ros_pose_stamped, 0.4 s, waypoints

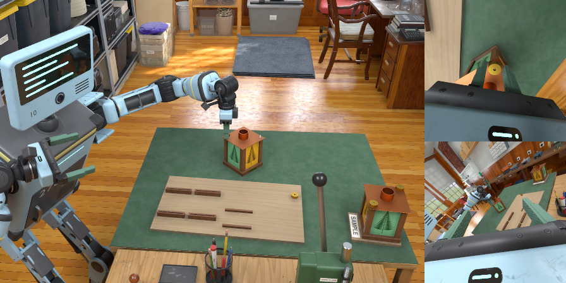R 405 -139 415, 48 87 -7, 81 -47 -35, 110. L 536 495 154, 0 0 -100, -37 93 0, 33. Base. Camera 1130 -783 1028, -39 75 -54, 89 45 -2
right_pose: {position: {x: 0.4053, y: -0.1385, z: 0.4149}, orientation: {x: -0.686, y: -0.252, z: -0.516, w: 0.448}}
right_gripper: {position: 0.1100}
left_pose: {position: {x: 0.5360, y: 0.4950, z: 0.1536}, orientation: {x: -0.188, y: 0.982, z: -0.001, w: 0.002}}
left_gripper: {position: 0.0333}
base: {forward: 0.0000, left: 0.0000, turn_left: 0.000}

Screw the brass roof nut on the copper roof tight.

right_pose: {position: {x: 0.4051, y: -0.1381, z: 0.4148}, orientation: {x: -0.687, y: -0.251, z: -0.515, w: 0.448}}
left_pose: {position: {x: 0.5357, y: 0.4950, z: 0.1535}, orientation: {x: -0.581, y: 0.814, z: 0.000, w: 0.002}}
base: {forward: 0.0001, left: 0.0000, turn_left: 0.000}
